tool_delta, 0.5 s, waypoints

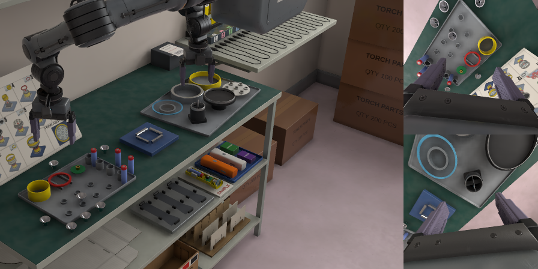R 21 949 1913, 0 100 0, 97 0 26, 94. L -388 914 1437, 0 100 0, -100 0 9, 94. Base. Camera 1125, 2 53 85, 100 -4 0

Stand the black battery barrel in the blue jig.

R500500530501500500500 L500500530 B500500500
